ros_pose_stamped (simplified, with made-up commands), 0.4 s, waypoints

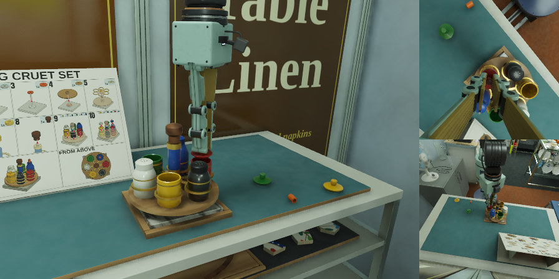R 769 147 156, 0 0 -100, -64 77 0, 13. Camera 174 451 381, 83 -45 -32, -47 -88 3
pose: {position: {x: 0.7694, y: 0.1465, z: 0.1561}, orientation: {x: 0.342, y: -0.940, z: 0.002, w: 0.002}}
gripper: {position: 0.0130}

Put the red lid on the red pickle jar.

pose: {position: {x: 0.7676, y: 0.1475, z: 0.1501}, orientation: {x: 0.342, y: -0.940, z: 0.001, w: 0.000}}
gripper: {position: 0.0096}
